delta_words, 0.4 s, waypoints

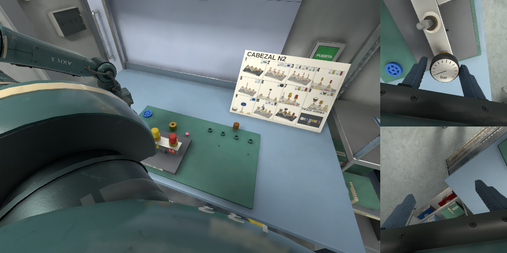R 386 228 -14, 0 100 0, -68 0 73, 110. L -262 434 453, -1 100 0, -80 -1 -61, 58. Base. Head 47 46. Camera 558, 0 72 70, 100 0 0

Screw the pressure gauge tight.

R right 0 L right 0 tipaway 1 ccw 57 B500500500
